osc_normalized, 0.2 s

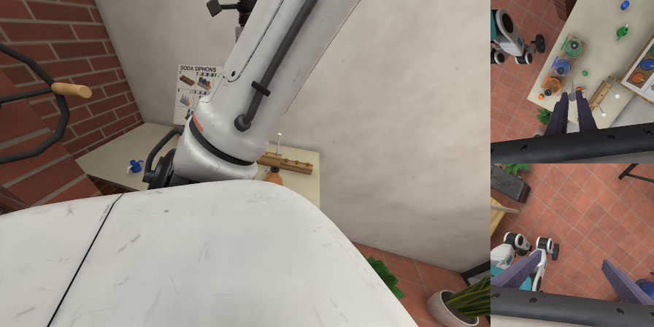R 264 -352 298, 0 0 -100, 0 -100 0, 128. L 198 558 381, 1 1 -100, -15 99 1, 17. Base. Head 79 38. Camera 86 85 531, 15 77 -62, 98 -19 0

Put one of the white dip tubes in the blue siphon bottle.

[0.000, 0.000, 0.000, 0.000, 0.000, 0.000, -1.00, -0.118, -0.161, 0.121, 0.000, 0.000, 0.000, 0.89, 0.000, 0.000, 0.000, 0.000, 0.000]
